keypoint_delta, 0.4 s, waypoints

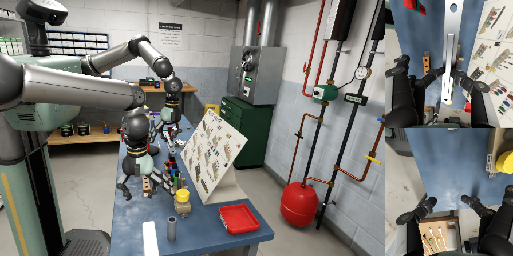R -146 445 577, 1 100 0, 98 -1 19, 49, tips 0 -34 144, 23 103 129, 0 32 146, -23 103 129. L -85 383 898, -6 100 0, 96 6 26, 8, tips 0 11 143, 23 -82 144, 0 -15 147, -23 -78 145. Base. Camera 564, 2 35 94, 100 -5 0

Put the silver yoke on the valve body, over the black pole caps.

R500500500496500499505500500t500500500i500500500m500500500r500499500 L483529460493499497508500501t500471482i500500500m500547465r500500500 B500500500
